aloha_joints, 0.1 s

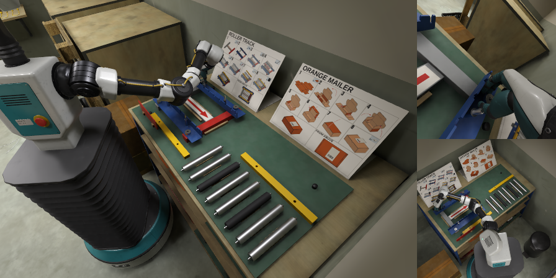R joints 30 60 70 86 -84 -59, 467 -555 63, 0 1 -100, 73 68 1, 21, tips 17 31 124, 24 65 125, 6 70 126, -10 41 66, -21 39 59. Torso joints 273. Base. Camera -640 -604 757, 69 3 -73, -3 -100 -6
[0.519, 1.046, 1.217, 1.506, -1.463, -1.028, 0.22, 0.017, 0.031, 0.124, 0.024, 0.065, 0.125, 0.006, 0.070, 0.126, -0.010, 0.041, 0.066, -0.021, 0.039, 0.059, 0.273, 0.000, 0.000, 0.000]

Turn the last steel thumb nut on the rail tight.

[0.627, 0.990, 1.110, 1.421, -1.520, -1.084, 0.22, 0.015, 0.029, 0.124, 0.024, 0.065, 0.125, 0.006, 0.065, 0.125, -0.010, 0.041, 0.066, -0.021, 0.039, 0.059, 0.273, 0.000, 0.000, -0.001]
